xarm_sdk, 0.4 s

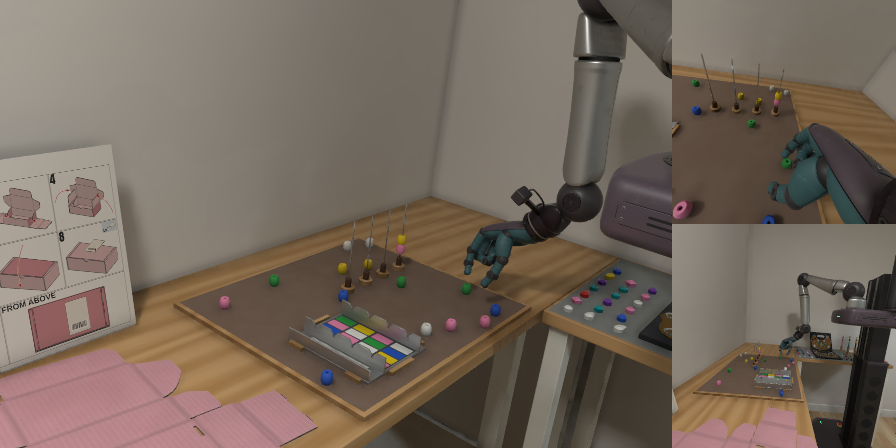R 439 -102 69, 14 38 -91, 94 -35 0, 23, tips 15 20 125, 15 73 125, 7 43 74, -10 41 65, -21 39 59. Base. Camera -160 971 593, 63 -69 -35, -71 -69 9
arm.set_servo_cartesian([438.7, -101.5, 68.6, 179.7, -23.9, 69.9])
arm.set_gripper_position(208)
arm.move_thumb(15.3, 20.0, 124.7)
arm.move_index(15.0, 73.4, 125.4)
arm.move_middle(6.5, 43.4, 74.0)
arm.move_ring(-9.8, 41.0, 65.5)
arm.move_little(-21.2, 39.4, 59.1)
base.move(0.0, 0.0, 0.0)

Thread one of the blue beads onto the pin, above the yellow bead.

arm.set_servo_cartesian([381.5, -90.0, 50.2, 180.0, -22.0, 70.2])
arm.move_thumb(15.7, 20.1, 124.7)
arm.move_index(15.4, 73.9, 125.9)
arm.move_middle(6.5, 43.7, 73.5)
arm.move_ring(-9.9, 40.1, 65.3)
arm.move_little(-20.7, 39.5, 59.6)
base.move(-0.1, 0.0, 0.0)
